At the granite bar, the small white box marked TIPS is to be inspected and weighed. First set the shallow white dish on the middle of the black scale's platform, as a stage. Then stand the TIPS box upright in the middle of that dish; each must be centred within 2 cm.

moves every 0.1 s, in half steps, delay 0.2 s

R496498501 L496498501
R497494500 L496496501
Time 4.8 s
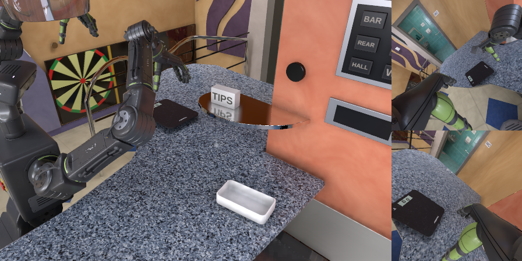C532 R474608498500600500573500569096t515488623i521606624m504606625r487607622l472604602e455603419 L401566503501600500428500431096t515512623i521394624m504394625r487393622l472396602e336574507

R497490500e500494500 L496492501e500492500
R496488501e502490499 L496490498e498488501
L494492499
hold
R496498498
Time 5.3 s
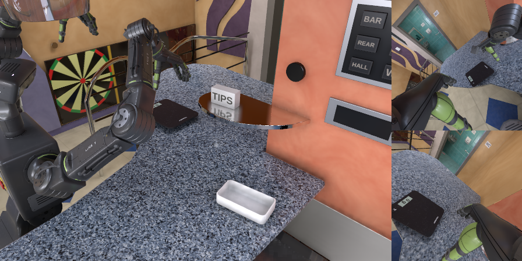C532 R474607498500600500573500569096t515488623i521606624m504606625r487607622l472604602e455601419 L401565503501600500428500431096t515512623i521394624m504394625r487393622l472396602e335572507

hold
hold
hold
Re487484490
Re475470482
Re471468480
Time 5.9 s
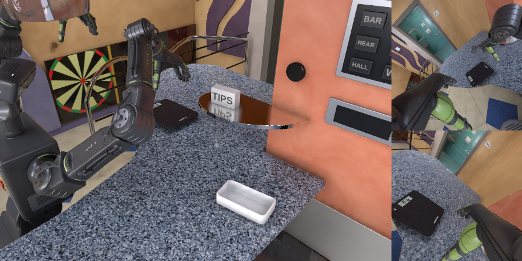C532 R474607498500600500573500569096t515488623i521606624m504606625r487607622l472604602e454600418 L401565504501600500428500431096t515512623i521394624m504394625r487393622l472396602e336572507

Re471468483
Re469468484
Re466468486
Re466468489
Re462468492
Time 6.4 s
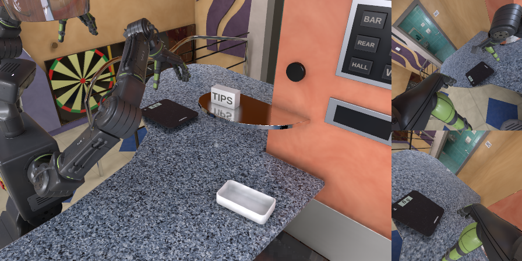C532 R474607498500600500573500569096t515488623i521606624m504606625r487607622l472604602e445591414 L401565503501600500428500431096t515512623i521394624m504394625r487393622l472396602e336572507

Re461470496
R496496501e459470497
Re459470500
Re457472501
R497498500e467480504
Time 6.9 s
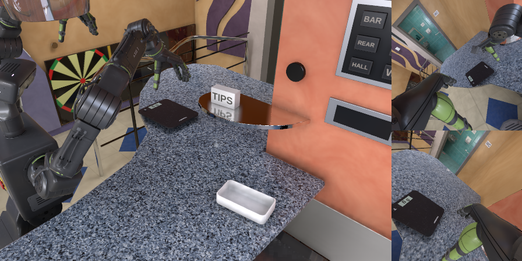C532 R474607498500600500573500569096t515488623i521606624m504606625r487607622l472604602e434582413 L401565504500600500428500431096t515512623i521394624m504394625r487393622l472396602e336572507

hold
hold
R506502479e514512479
R515504455501498502500e529526456
R523502427503496503500e545542438
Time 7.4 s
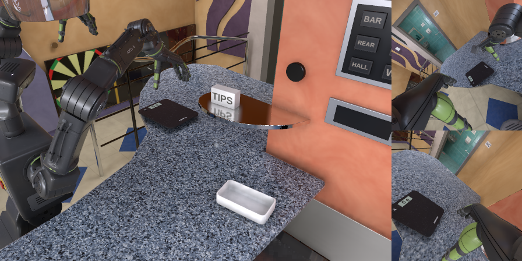C532 R474607498500600500572500569096t515488623i521606624m504606625r487607622l472604602e431580412 L401565504501600500428500431096t515512623i521394624m504394625r487393622l472396602e336572507

R528498410501494504500e554556427
R530496404502492506500e555566432 L497498497
R530496404501490507500e550570441
R528496405501490507500e543570452
R527494406499492506500e536568458
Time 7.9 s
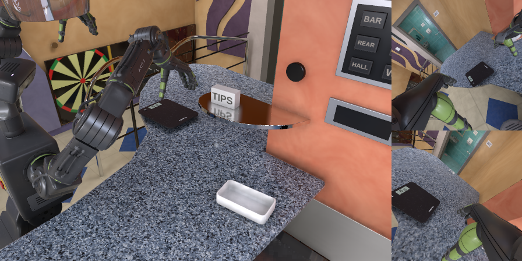C532 R482607476496600502569501573096t515488623i521606624m504606625r487607622l472604602e444596394 L401565503501600500428500431096t515512623i521394624m504394625r487393622l472396602e336572507

R526500405499492506500e531564465
R527504406501492504500e523560468
R532516407500492503500
R538528413498492501500
R545536422
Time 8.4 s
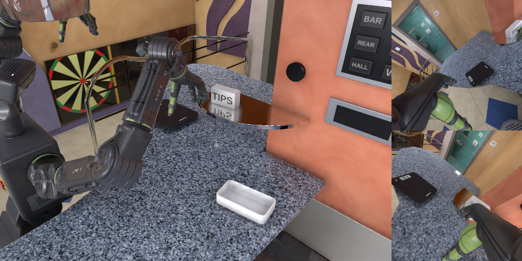C532 R490608449491600503563504578096t515488623i521606624m504606625r487607622l472604602e451613383 L401565504501600500428500431096t515512623i521394624m504394625r487393622l472396602e336572507

R550544428500498500500
R554548436501498502500
R555546437
R558548438
R558548438500500500500e501518492
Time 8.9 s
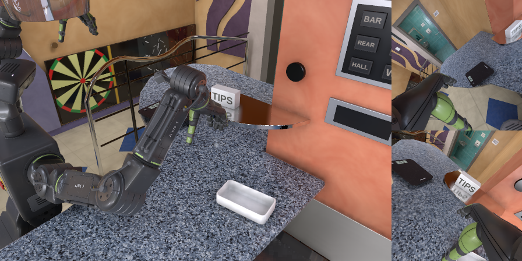C532 R503621428489599503560504580096t515488623i521606624m504606625r487607622l472604602e453624377 L401565503501600500428500431096t515512623i521394624m504394625r487393622l472396602e336572508

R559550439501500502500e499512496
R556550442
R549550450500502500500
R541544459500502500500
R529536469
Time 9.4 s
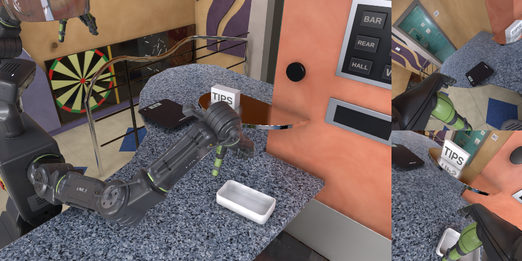C532 R520635411487599504560504580096t515488623i521606624m504606625r487607622l472604602e454628377 L401565503501600500428500431096t515512623i521394624m504394625r487393622l472396602e335572508

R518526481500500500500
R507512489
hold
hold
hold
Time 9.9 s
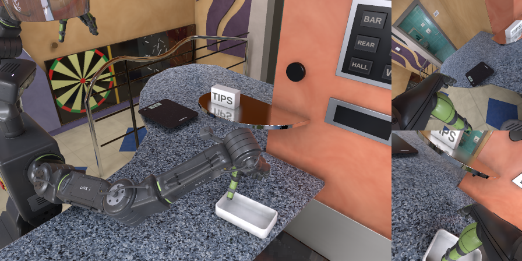C532 R526643404486599504560505580096t515488623i521606624m504606625r487607622l472604602e455629378 L401565503501600500428500431096t515512623i521394624m504394625r487393622l472396602e335572508

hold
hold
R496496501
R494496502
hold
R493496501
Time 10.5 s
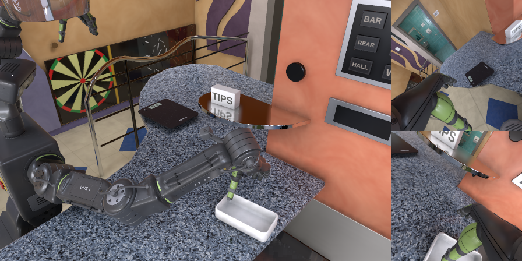C532 R526643405487599504560505580096t515488623i521606624m504606625r487607622l472604602e455629378 L401565503501600500428500431096t515512623i521394624m504394625r487393622l472396602e335572508

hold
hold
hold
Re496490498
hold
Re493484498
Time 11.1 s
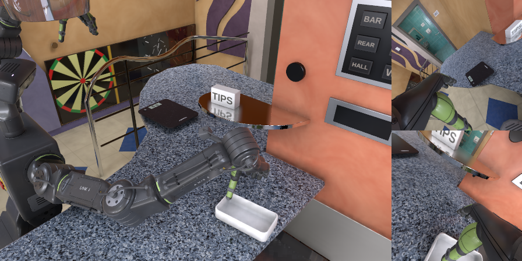C532 R525643405486599504560505580096t515488623i521606624m504606625r487607622l472604602e454628377 L401565503501600500428500431096t515512623i521394624m504394625r487393622l472396602e335572508

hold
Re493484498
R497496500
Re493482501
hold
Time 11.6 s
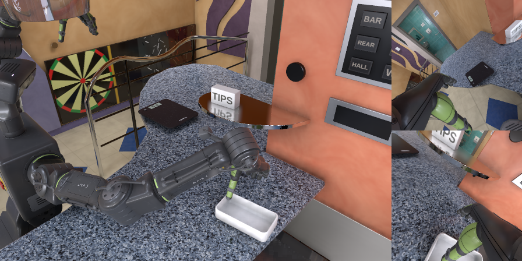C532 R526643405486599504560505580096t515488623i521606624m504606625r487607622l472604602e453625377 L401565503501600500428500431096t515512623i521394624m504394625r487393622l472396602e335572508

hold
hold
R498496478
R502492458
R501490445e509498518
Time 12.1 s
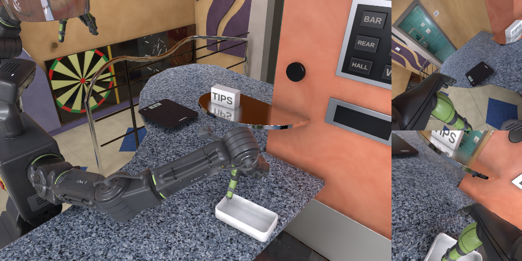C532 R526643404486599504560505580096t515488623i521606624m504606625r487607622l472604602e452623377 L401565503501600500428500431096t515512623i521394624m504394625r487393622l472396602e335572508

R502492442e516496529
R501498450e518492535
R499498464e518488542
R496500483e513492528
Re506498511
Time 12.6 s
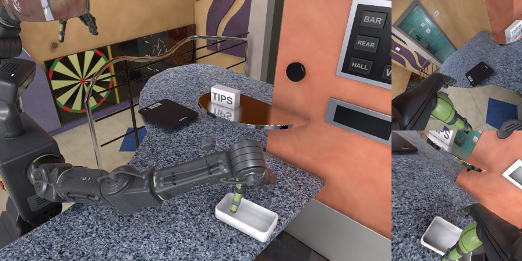C532 R527642389486599505560505580096t515488623i521606624m504606625r487607622l472604602e456621384 L401565503501600500428500431096t515512623i521394624m504394625r487393622l472396602e335572508

hold
hold
hold
hold
hold
hold
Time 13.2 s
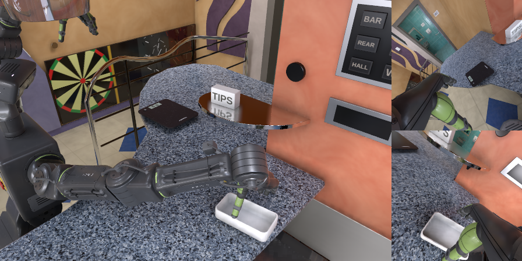C532 R527642388486599504560505580096t515488623i521606624m504606625r487607622l472604602e456620385 L401565503501600500428500431096t515512623i521394624m504394625r487393622l472396602e335572508

R491498502
hold
hold
R496498501
R495506504498502501500
R494518512497506505500
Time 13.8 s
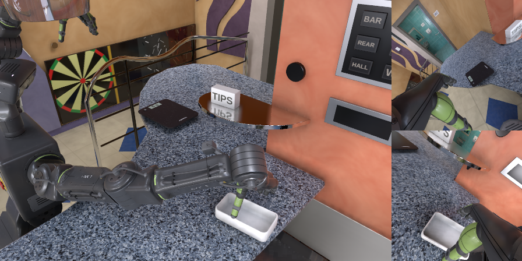C532 R527642388486599504560505580096t515488623i521606624m504606625r487607622l472604602e456621384 L401565503501600500428500431096t515512623i521394624m504394625r487393622l472396602e335572508

R495528509498506510500
R496530501499500511500
R497528497500498510500t500505501i500495501m500495500r500495500l500497502
R497526497501498507500
R494522499t500505501i500493501m500495500r500495500l500497502
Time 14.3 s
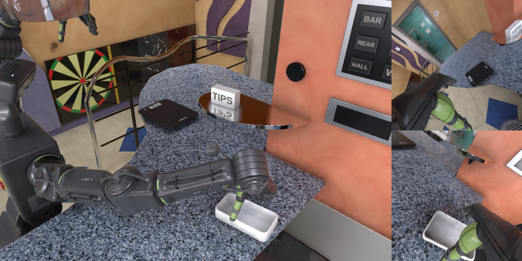C532 R527648389479598503561511578096t515488623i521605624m504606625r487607622l472604602e458624385 L401565503501600500428500431096t515512623i521394624m504394625r487393622l472396602e335572508

R493516501t500506500i500494500m500495500r500495500l500496502
R494510499500500500500t500506500i500495500m500495500r500495500
R494502499t500505500i500496500m500495500r500495500l500497501
Rt500505500i500495500m500495500r500495500
Rt500506500m500495500r500495500
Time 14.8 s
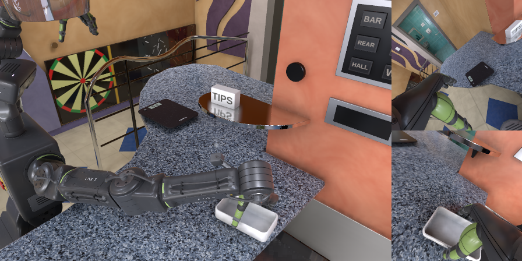C532 R527653388476597503560512579083t515498624i521595625m504597625r488597622l472598605e458626384 L401565503501600500428500431096t515512623i521394624m504394625r487393622l472396602e335572508

Rt500501500i500501500m500495500r500495500l501491504
Rt500502500i500499500m500499500r500494500l501486504
Rt500511501i500495501m500499500r500499500l501494503
Rt500521501i500490501m500496500r500498500
Rt500528500i500487501m500494500r500497500
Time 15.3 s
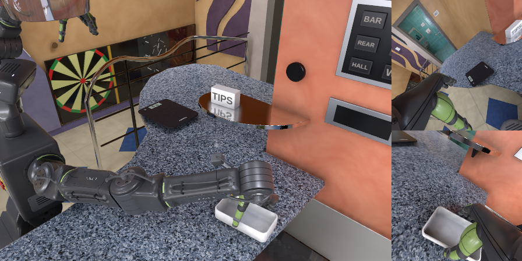C532 R527653388476597503560512579079t516498624i521593625m504593625r487591622l472588609e458626384 L401565504501600500428500431096t515512623i521394624m504394625r487393622l472396602e335572508

Ri500487500l501497501
Rt499525499r500495500l501495501
hold
Rl500497501
R491488505l500499501
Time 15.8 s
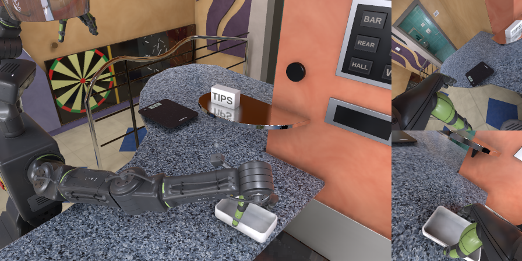C532 R527653388476597503560512579076t517501625i521592626m504592625r487591621l472589609e458626384 L401565503501600500428500431096t515512623i521394624m504394625r487393622l472396602e335572508

R486468511
R477448526l501497501
R464436542
R453430553
R445430560
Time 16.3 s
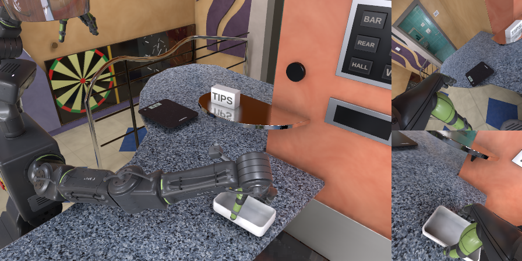C532 R524646392476597503560512579076t517501625i521592626m504592625r487591621l471590609e455624381 L401565503500600500428500431096t515512623i521394624m504394625r487393622l472396602e335572508

R442432565t497525499l502498501
R439436568e497502493
R437440572e503504500
R434448571e500498500
R431454574500502503500
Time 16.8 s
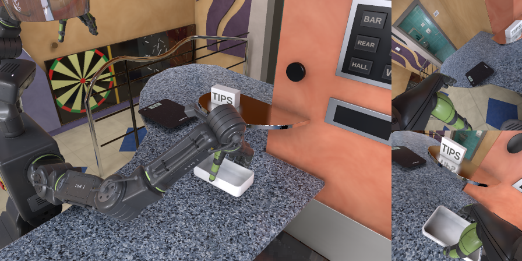C532 R510628410477597503561512579076t517501625i521591626m504592625r487591621l472590609e452624377 L401565503501600500428500431096t515512623i521394624m504394625r487393622l472396602e335572508

R429464578
R429474581
R432486584
R434496587t496525499r501496500e498490504
R438508589501502502500
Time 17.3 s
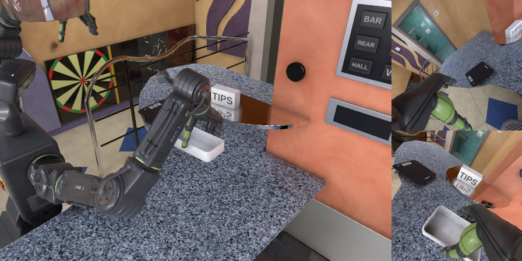C532 R492618431477597503561513578076t517501625i521591626m504592625r487591621l472590609e452622377 L401565503501600500428500431096t515512623i521394624m504394625r487393622l472396602e335572508

R443514592
R450522594
R457526596501502502500
R463530597e507476531
R468530598502502499500
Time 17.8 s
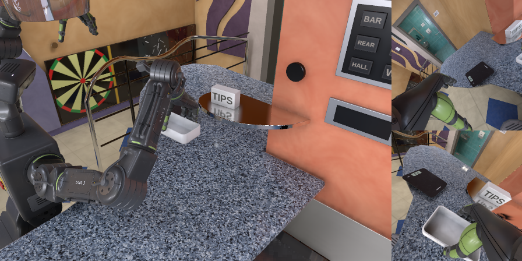C532 R478623457476597503562513577076t517501625i521591626m504592625r488591621l472590609e454619382 L401565503501600500428500431096t515512623i521394624m504394625r487393622l472396602e336572508

R474530598502504499500
R479530602
R485528602
R489526604500504500500e507468572
R490524606e502468578
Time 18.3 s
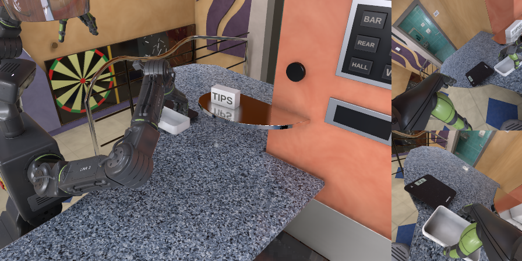C532 R471632484476597503563513576076t517501625i521591626m504592625r488591621l472590609e457611397 L401565504501600500428500431096t515512623i521394624m504394625r487393622l472396602e336572507

R492522604502504499500t495525499l502497501e503478583
R492522604e501486587
R493520599503504500500e498488587
R497518588
R498516571502502499500
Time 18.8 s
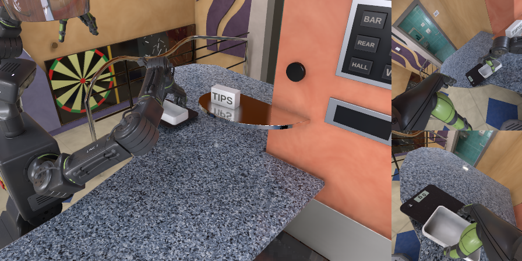C532 R470639513476597504565513575076t516501625i521591626m504592625r488591621l472590609e457604421 L401565504501600500428500431096t515512623i521394624m504394625r487393622l472396602e336572507

R498516551
R495510532502502499500
R496502514
hold
Rt497525499l501497501
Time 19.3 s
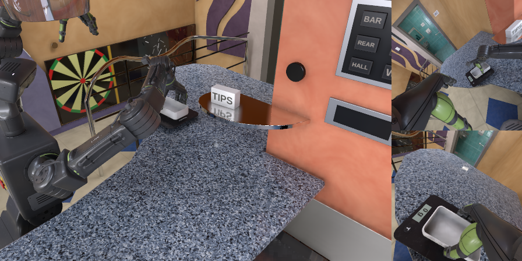C532 R470644529476597505567513574076t516501625i521591626m504592625r488591621l472590609e457605433 L401565504501600500428500431096t515512623i521394624m504394625r487393622l472396602e336572507

hold
hold
hold
R500496500
hold
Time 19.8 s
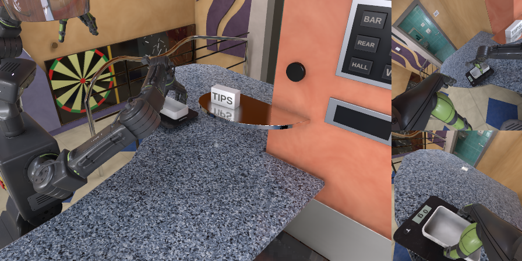C532 R470644528476597505567512573076t516501625i521591626m504592625r488591621l472590609e457605433 L401565504501600500428500431096t515512623i521394624m504394625r487393622l472396602e336572507

hold
R499504508t498525499i499488500
R501512517
R500516516
R499514508
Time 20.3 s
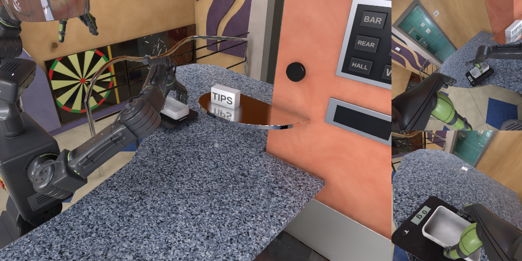C532 R471645530476597505567512573076t516501625i521591625m504592625r488591621l472590609e457606434 L401565503501600500428500431096t515512623i521394624m504394625r487393622l472396602e336572507

R498512501
R496510498500502500500t499519500i500491501m500496500r500497500l501497501
R496508498t499506500i500497500m500499500r500499500l500499500
Rt500499500i500501500m500501500r500501500l499501500
Rt500497500i500503500m500504500r500503500l499503499
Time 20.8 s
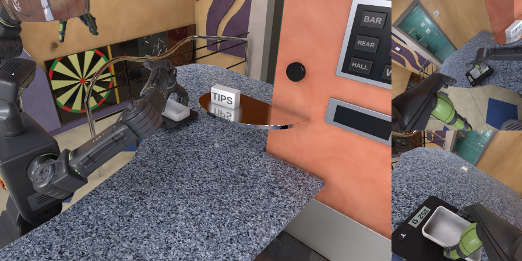C532 R471648531477597506567511573077t516500624i521591626m504592625r487591621l473591609e458607435 L401565503501600500428500431096t515512623i521394624m504394625r487393622l472396602e335572507

R497506500498500501500t499496500i500506500m500506500r500506500l500503499
Rt499489499i500514499m500513500r500511500l499514493
Rt499489498m500511500l499514493
Rt500494499i500507499r500507500l500508496
Rt500499500r500505500l500503498
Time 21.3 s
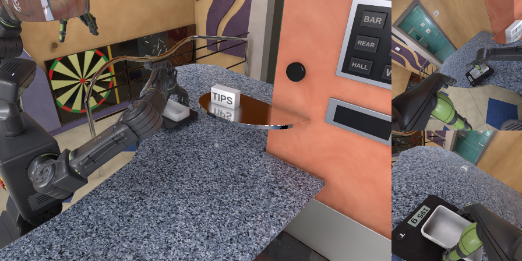C532 R472649531477597505567512573096t515488623i521605624m504604626r487602622l472602604e458607435 L401565504500600500428500431096t515512623i521394624m504394625r487393622l472396602e336572507

R494496499r500504500
R494496499t500501500
hold
hold
hold
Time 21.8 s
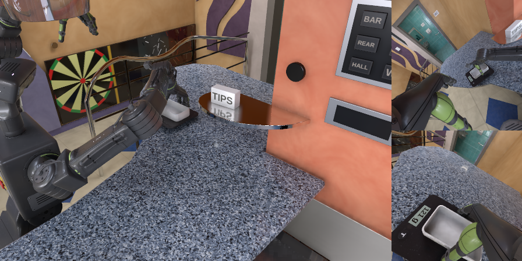C532 R471649531477597505567512573096t515488623i521606624m504606626r487607621l472602603e458607435 L401565504501600500428500431096t515512623i521394624m504394625r487393622l472396602e336572507

hold
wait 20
R500474497500500497500e491488502
R506450495498498494500t500511502i500495502m500494500r500494500l500495503e485480507
R522432490494496487500t500518502i500488502m500488500r500488500l500490505e480476511
R539422481491496479500i500489501m500489500r500488500l500490505
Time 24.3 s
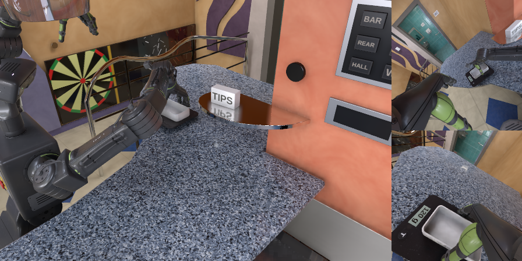C532 R472646531478597505567511573096t515488623i521606624m504606626r487607621l472603603e456605435 L401565504501600500428500431096t515512623i521394624m504394625r487393622l472396602e336572507

R549422471489496473500t500512500i500489500m500489500r500488500l500490504
R553426464489496473500t500509500i500492499m500488500r500488500l500489502
R556430457489496473500t500506500i500490500m500488500r500489500l500496501
R552432450490496475500i500501500m500500499r500496500
R547434444492498478500t500511499i500498500m500500499r500498500l500500499e486480483
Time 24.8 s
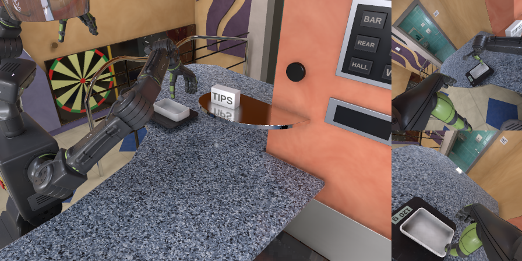C532 R485626523498600495566505575063t515510625i521588626m504587626r487587622l473586610e451599437 L401565504501600500428500431096t515512623i521394624m504394625r487393622l472396602e336572507

R542434438493498482500t499500500m500499500r500498500l500496500e487480477
R537436431496498488500t500507499i500493500m500494500e493484472
R534438428497500490500t500496500i500497500m500496501
R532440425498500491500t500503500i500498500m500499500
R531442424498500494500t500495500i500499500m500499500
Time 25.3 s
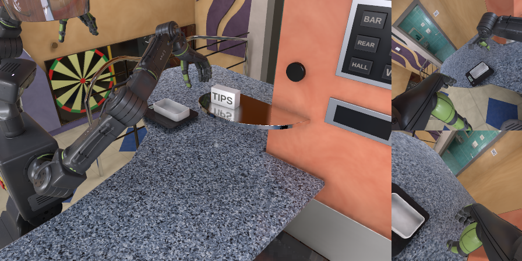C532 R499609505514598489565499576051t515517624i521583626m504582625r487582622l472584609e449594430 L401565503501600500428500431096t515512623i521394624m504394625r487393622l472396602e336572507

R532446422497500497500t500497500m500499500
R535452423497498497500m500499500
R537464429497498497500m500501500
R536474440496498498500m500501500
R529486456496498498500
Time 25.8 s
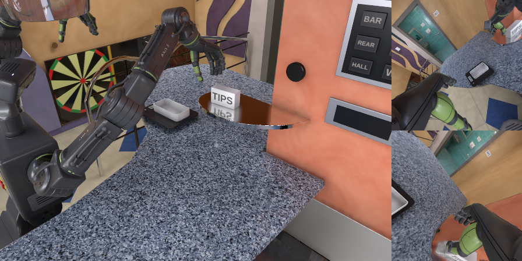C532 R509595484519597487564498577053t515513624i521581626m504581625r487582622l472584609e448593425 L401565503501600500428500431096t515512623i521394624m504394625r487393622l472396602e335572507

R520496471
R509500482497500497500
hold
hold
hold
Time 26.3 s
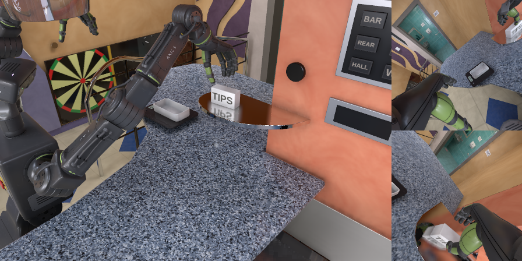C532 R516593474520597485563499577054t515513624i521581626m504582625r487582622l472584609e449594425 L401565504500600500428500431096t515512623i521394624m504394625r487393622l472396602e335572508

R508504491e498500501
R519514482e504504492
R515522480498500501500e512512477
R509528485t500505500i500495500m500495500r500495500l500495500e515516467
R504528492499500498500
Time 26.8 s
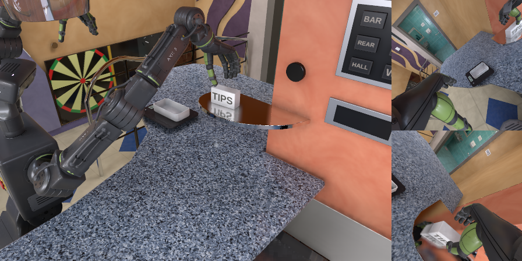C532 R518595472520597484564499577054t515513624i521581626m504582625r487582622l472584609e450595423 L401565504501600500428500431096t515512623i521394624m504394625r487393622l472396602e336572507

R499522496i500495500m500495500r500495500l500495500
R497516497t500504500i500494500m500495500r500495500l500495500
R497512500t500504500i500494500m500495500r500495500l500495500
Ri500494500m500495500r500495500l500495500
R497500500t500504500i500494500m500495500r500495500l500495500
